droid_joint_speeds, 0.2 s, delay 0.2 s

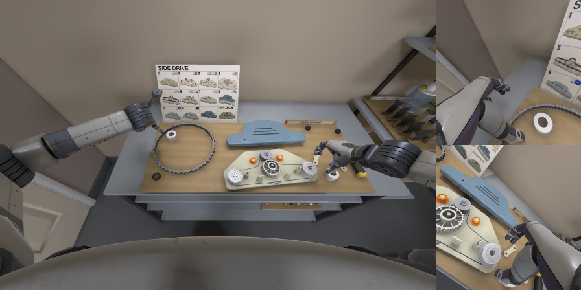R joints 38 95 -67 124 46 -34 49, 421 -397 151, 0 -1 -100, 100 10 0, 64, tips 15 7 124, 24 86 125, 6 86 125, -10 40 66, -22 39 59. L joints 61 51 -78 105 28 -86 125, 599 297 150, 31 -16 -94, -46 -89 0, 88, tips 15 5 124, 24 -98 126, 7 -98 125, -10 -40 66, -21 -39 59. Torso joints 754. Base. Head 0 54. Camera 122 5 676, 58 0 -81, 0 -100 0

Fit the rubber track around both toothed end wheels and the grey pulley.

[0.02, -0.02, 0.02, 0.05, -0.03, -0.09, 0.04, 0.34, 0.000, 0.000, 0.000, 0.000, 0.000, 0.000, 0.000, 0.000, 0.000, 0.000, 0.000, 0.000, 0.000, 0.000, 0.000, -0.02, 0.04, 0.01, -0.02, 0.01, 0.07, -0.01, 0.09, 0.000, 0.000, 0.000, 0.000, 0.000, 0.000, 0.000, 0.000, 0.000, 0.000, 0.000, 0.000, 0.000, 0.000, 0.000, 0.000, 0.001, 0.001, -0.01, 0.00, 0.00]
